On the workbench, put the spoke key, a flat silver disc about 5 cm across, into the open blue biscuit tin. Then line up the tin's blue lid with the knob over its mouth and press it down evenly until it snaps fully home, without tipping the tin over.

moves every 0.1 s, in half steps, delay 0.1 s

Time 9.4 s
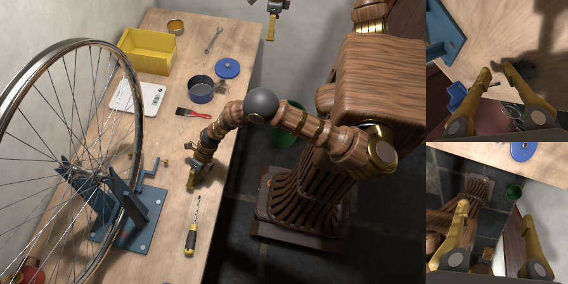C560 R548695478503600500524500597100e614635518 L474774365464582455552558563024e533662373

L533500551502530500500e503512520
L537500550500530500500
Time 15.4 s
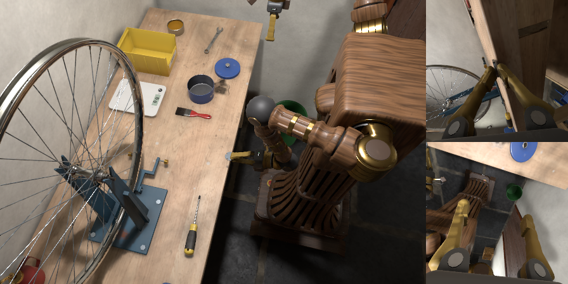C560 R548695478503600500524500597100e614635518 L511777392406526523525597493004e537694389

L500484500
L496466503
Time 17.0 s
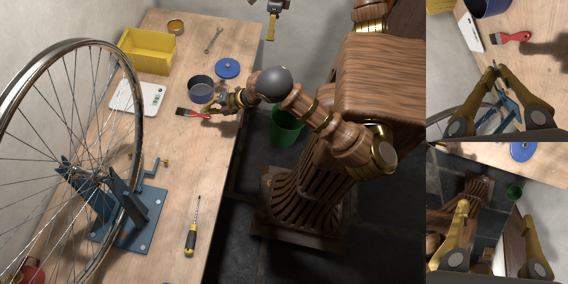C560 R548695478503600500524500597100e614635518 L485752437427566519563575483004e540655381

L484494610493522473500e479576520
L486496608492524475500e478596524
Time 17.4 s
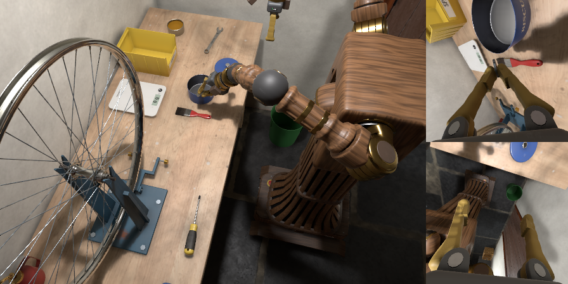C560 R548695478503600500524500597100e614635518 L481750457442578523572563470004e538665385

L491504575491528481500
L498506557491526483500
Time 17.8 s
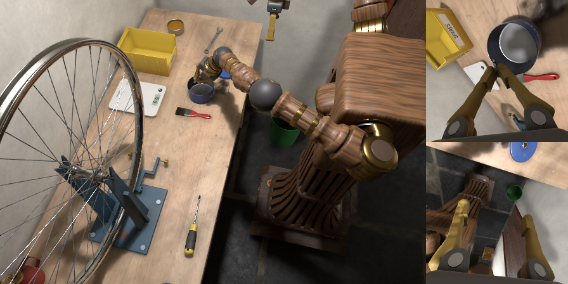C560 R548695478503600500524500597100e614635518 L477751472456585527573552455004e539680392

L511504504498512498500
hold
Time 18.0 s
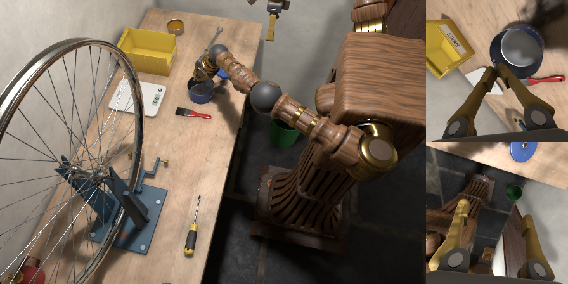C560 R548695478503600500524500597100e614635518 L477752474459586529571550450004e540683394

L513496492500502500500
hold
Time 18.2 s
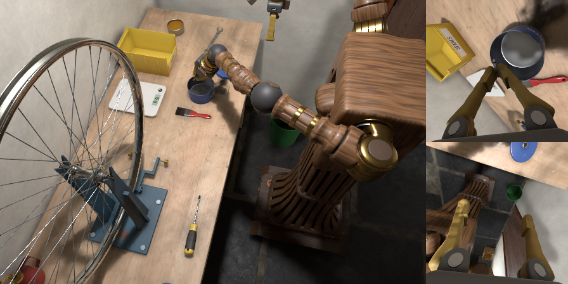C560 R548695478503600500524500597100e614635518 L477752474460587529570550449004e540684394

hold
hold
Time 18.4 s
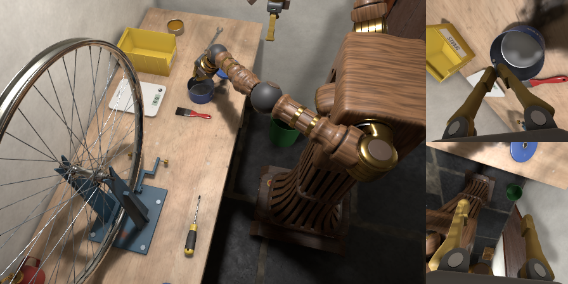C560 R548695478503600500524500597100e614635518 L477752474460587529570550449004e540684394

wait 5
R504502499 L514498489
R504516499e468520491 L514510489e511552514
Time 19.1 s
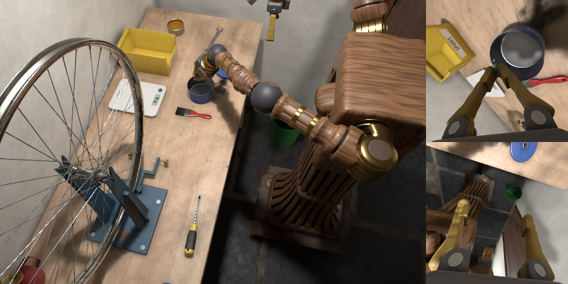C560 R548695478503600500524500597100e614635519 L477752474460587529570550449004e540684394

R504534499e468538491 L512528490e511570514
R504550499e468552491 L513546492e513588516
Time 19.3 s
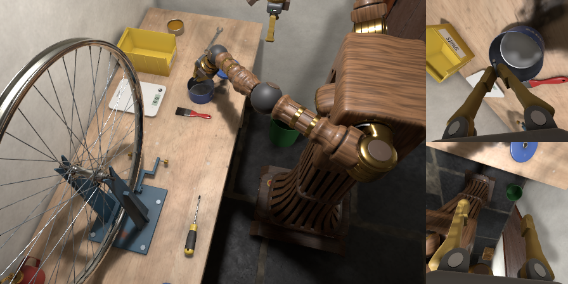C560 R548698478503600500524500597100e614637519 L477755474460587529570550449004e540686394

R504558499e468556493 L511556492e513596518
R504556499e468554491 L513552492e513592518
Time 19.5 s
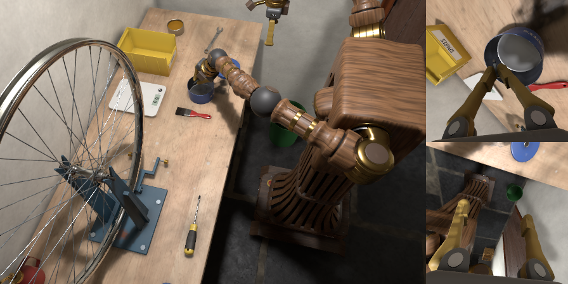C560 R548704478503600500524500597100e614642519 L477760474460587529570550449004e540692394

R504552497e468554491 L513548492e513588516
R504544497e470552491 L513542492e511582514
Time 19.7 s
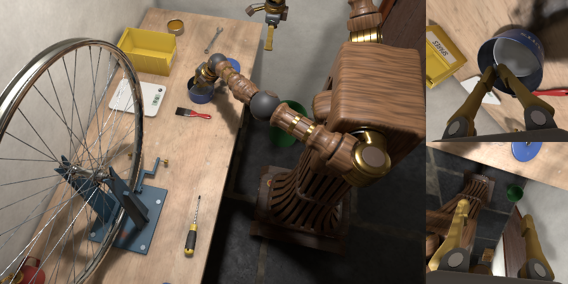C560 R548709478503600500524500597100e614647519 L477765474460587529570550449004e540697394

R504534497e472550491 L513530492e510576512
L512514490
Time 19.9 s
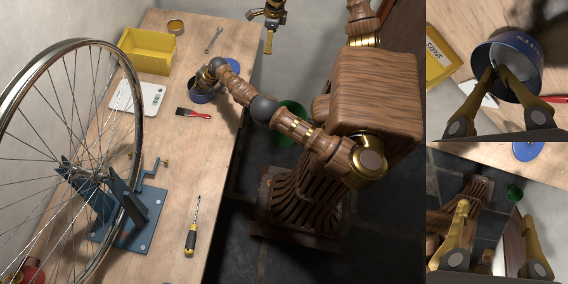C560 R548713478503600500524500597100e614651518 L477769474460587529570550449004e540701394

L512500490
hold
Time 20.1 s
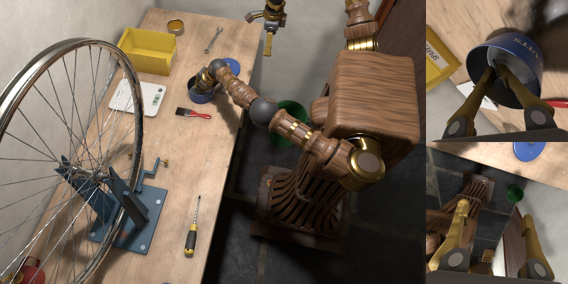C560 R548713478503600500524500597100e614653518 L477770474460587529570550449004e540702394

hold
hold
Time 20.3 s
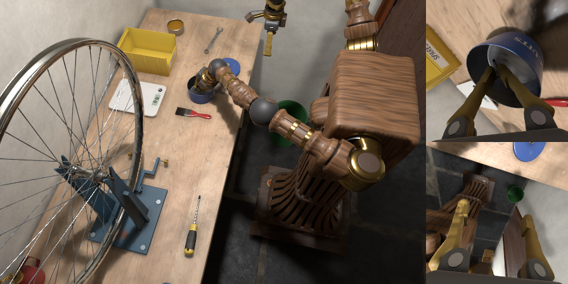C560 R548713478503600500524500597100e614653518 L477770474460587529570550449004e540702394

hold
Re470504493 L514498498502502502500e510558512
L511504494500500502510e510578508
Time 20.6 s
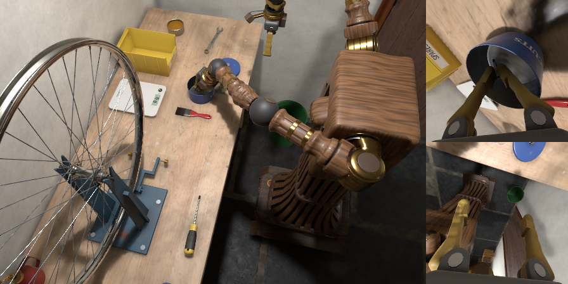C560 R548713478503600500524500597100e614653518 L477770474460587529570550449004e540703394

L508510486500498500500e510576510
L505508481
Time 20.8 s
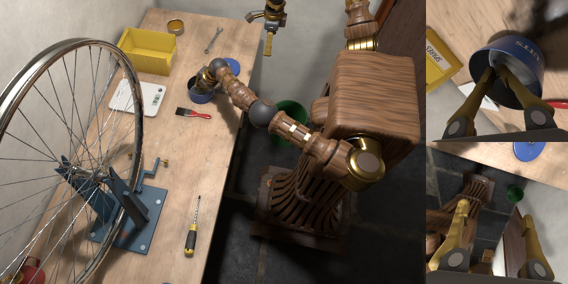C560 R548713478503600500524500597100e614653518 L477770475460587530570550449010e539709393

hold
hold
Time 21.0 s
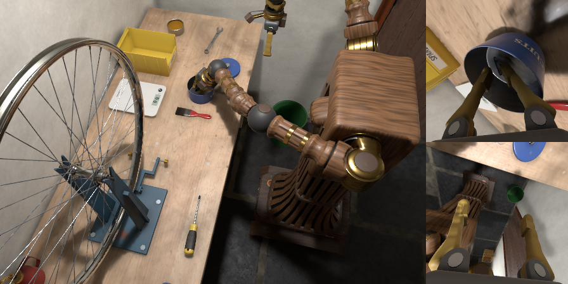C560 R548713478503600500524500597100e614653518 L476772474460587529571549449016e539710392

hold
hold
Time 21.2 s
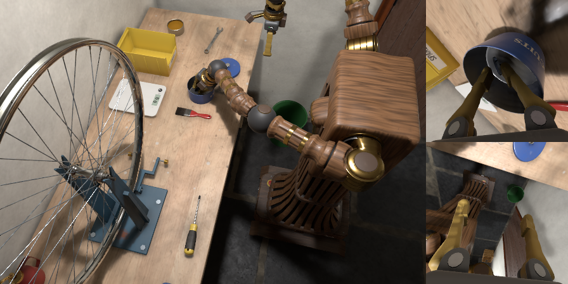C560 R548713478503600500524500597100e614653518 L477772475460587529570550449016e539710392

hold
hold
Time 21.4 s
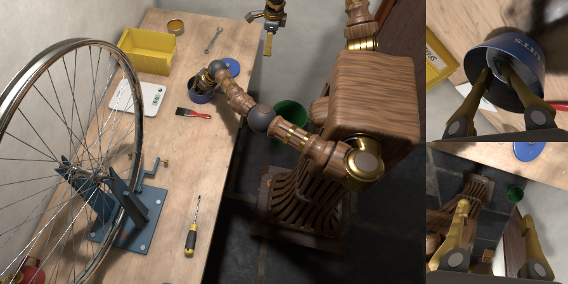C560 R548713478503600500524500597100e614653518 L476772475460587529570550449016e539710392

R492510512500500500488 L516478487
R474522525500500502476 L522456484
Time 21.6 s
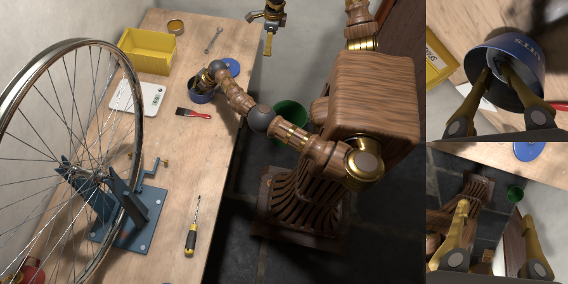C560 R548713478503600500524500597100e614653518 L477772475460587529570550449016e539710392

R451542543 L527426479
R435556556500500502474 L534404474
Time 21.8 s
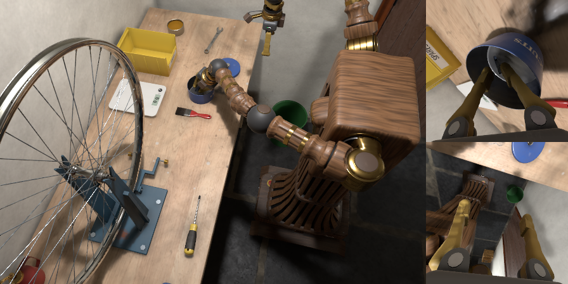C560 R545716481503600500524500597081e612655519 L478768474460587529570550449016e536705389

R426568564 L538394461
R422576566500500502486e412550497 L537396445e473446440
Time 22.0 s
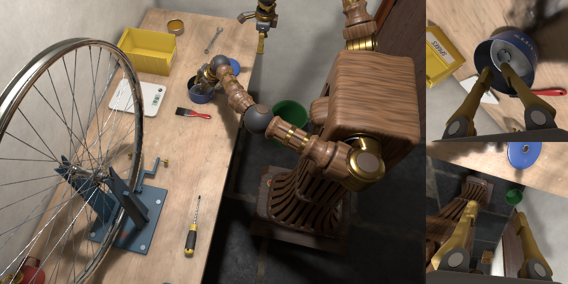C560 R538721486503600499524500597064e607657519 L480759472459586529570550449016e533697383

R424584564e410556495 L533414421500500500500e470456420
R427590561501500504488e410560493 L526432402e469466404
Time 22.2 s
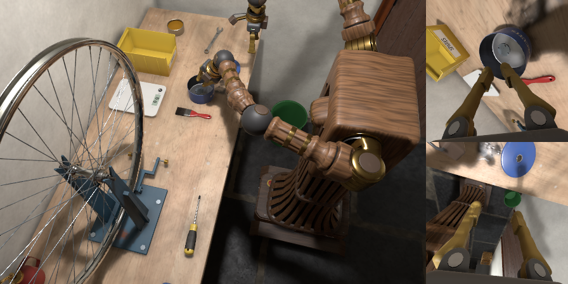C560 R531728492503600499524500597052e602661520 L483750467459586530570551449016e530691375

R432596554e411562489 L523450388500500500500e474474395
R437602549503500504500e412566485 L520458381
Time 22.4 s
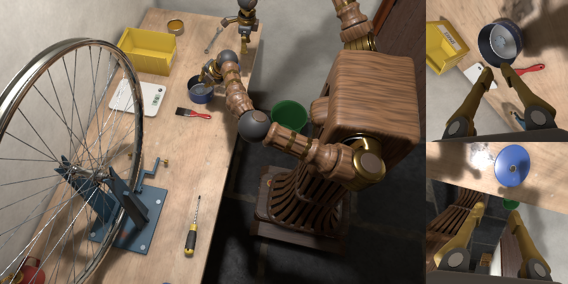C560 R524737498502600499524500597042e596666520 L485744458459586530570551449016e528686364

R446606542503500504500e414572482 L520466383
R453608534 L519468389
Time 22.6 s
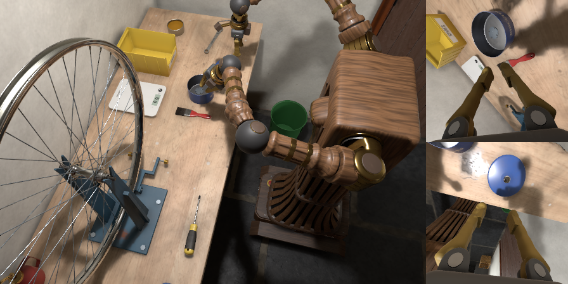C560 R518746502502600499524500597042e591671520 L487741447458586530569552450016e527683353

R466598524501500504500 L518472404
R476584514 L514476418
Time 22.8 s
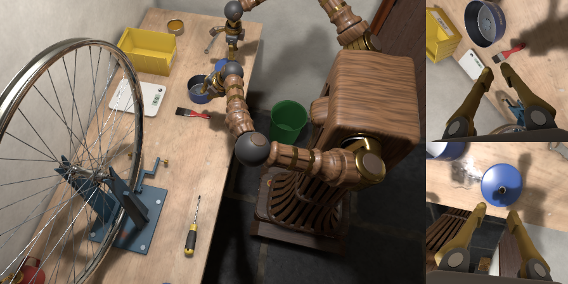C560 R514756505502600500524500597042e586676519 L488738437458586530569551450016e527680344

R487562506501500504500 L512484439
R494544503 L509488458
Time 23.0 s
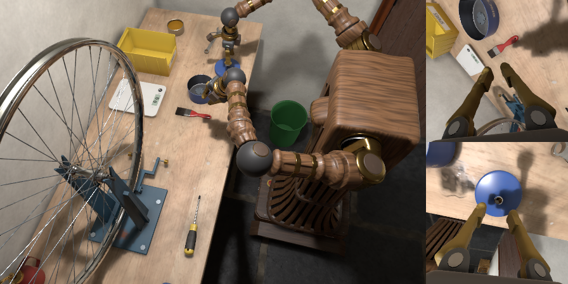C560 R511763507501600500524500597042e583679518 L489736430459586530569551450016e528679338

R500522500 L506494479
R502508500
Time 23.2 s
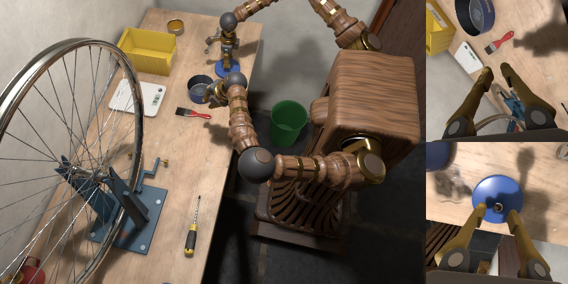C560 R510767507500600500524500597042e582680518 L490735427459586530570551450016e528678335

R504500499
hold
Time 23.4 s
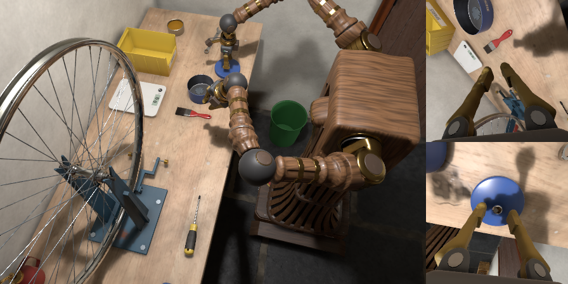C560 R510768507500600500524500597042e582680518 L490735427459586530570551449016e528678335

hold
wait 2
R508496499
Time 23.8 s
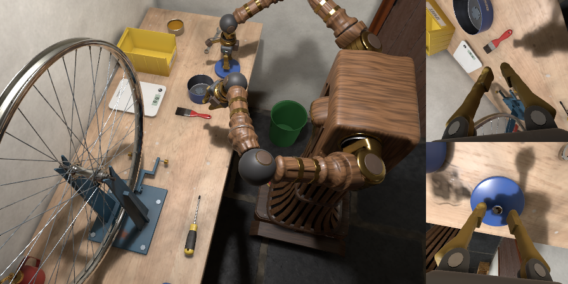C560 R510768507500600500524500597042e582680518 L490735427459586530570551449016e528678335

hold
hold
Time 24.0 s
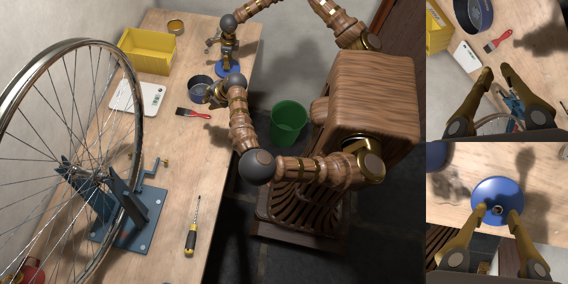C560 R511768507500600500524500597042e583680518 L490735427459586530570551449016e528678335

R506496501
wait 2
R502510500500500500497
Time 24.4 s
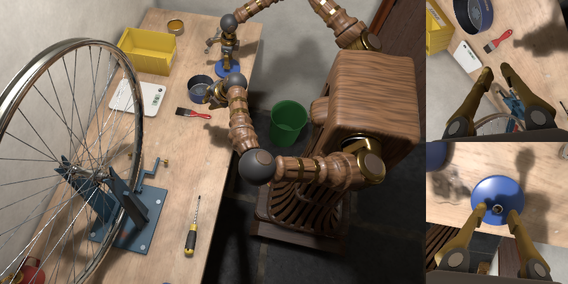C560 R511767507500600500524500597042e583680518 L490735427459586530570551449016e528678335

R502522502500500500492
R502528502
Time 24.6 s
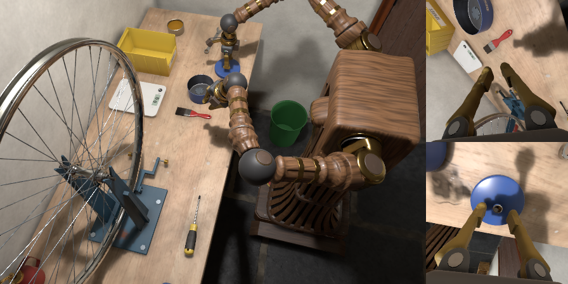C560 R510768507500600500524500597036e582681518 L490735427459586530570551449016e528678335

R502524502
R502512500
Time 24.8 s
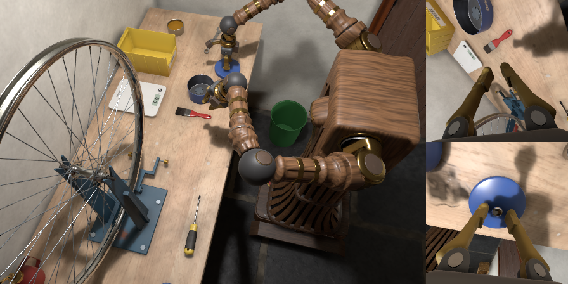C560 R510771507500600499524501597034e581682518 L490735427459586530570551449016e528678335

hold
hold
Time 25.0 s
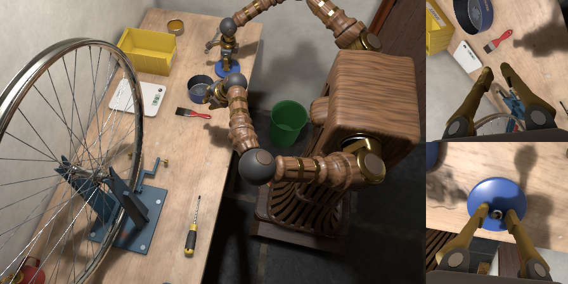C560 R510773507500600499524501597034e581682518 L490735427459586530570551449016e528678335

R506498499502500500466
Re476528488
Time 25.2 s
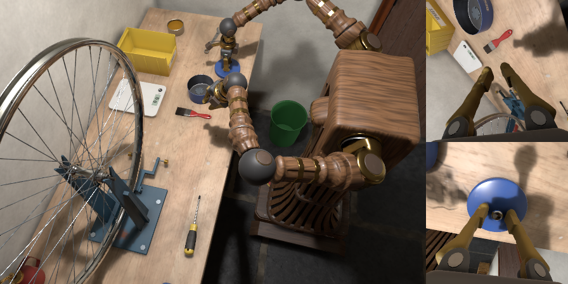C560 R510773507500600499524501597034e581682518 L490735427459586530570551449016e528678335

hold
hold
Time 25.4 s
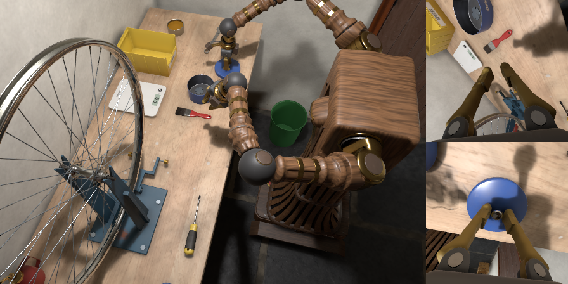C560 R510773507500600500524500597019e581683518 L490735427459586530570551449016e528678335

R504498501
hold
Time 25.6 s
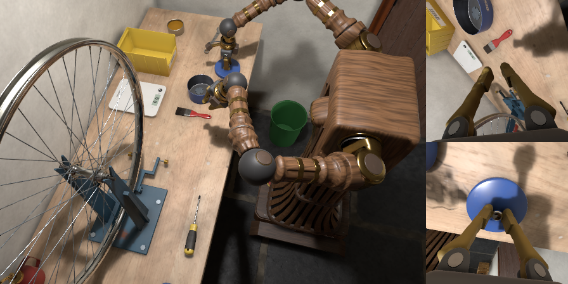C560 R510773507500600500524500597015e581683518 L490735427459586530570551449016e528678335

hold
hold
R504478499
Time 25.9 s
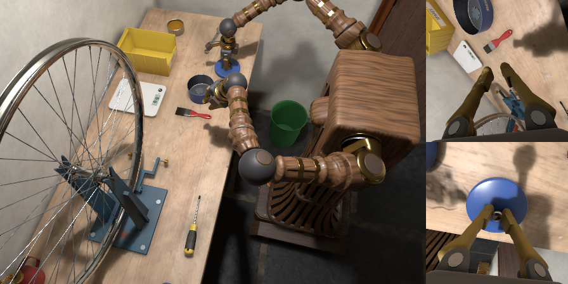C560 R510773507500600500524500597015e581683518 L490735427459586530570551449016e528678335

R504454497
R496422489
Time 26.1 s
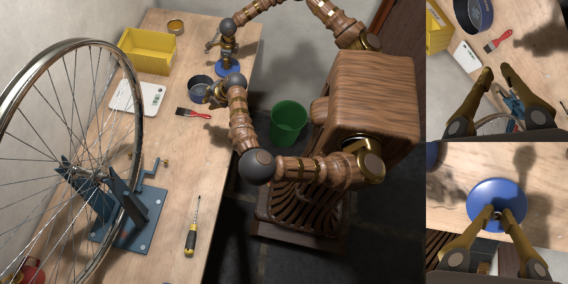C560 R510770507500600500524500597015e582681518 L490735427459586530570550449016e528678335

R485404474
R463408450
